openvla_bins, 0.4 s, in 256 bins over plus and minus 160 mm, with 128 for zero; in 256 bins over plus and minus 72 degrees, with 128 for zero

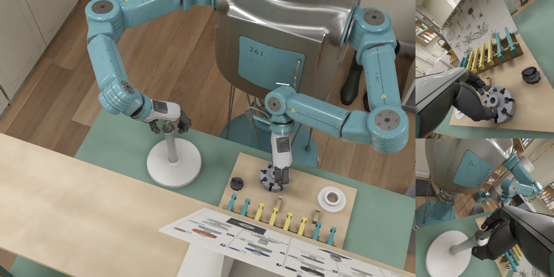R -105 -28 1406, 2 51 86, 99 -14 6, 46, tips 15 16 124, 21 77 125, 4 77 125. L 196 90 1486, 2 51 86, -13 -85 51, 41, tips 15 -18 124, 21 -75 125, 5 -75 125. Base. Camera 1400, -2 -51 -86

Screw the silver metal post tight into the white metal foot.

128 128 129 128 119 112 123 128 128 128 128 128 128 128 128 128 128 128 128 128 128 128 111 128 128 128 128 128 128 128 128 128 128 128 128
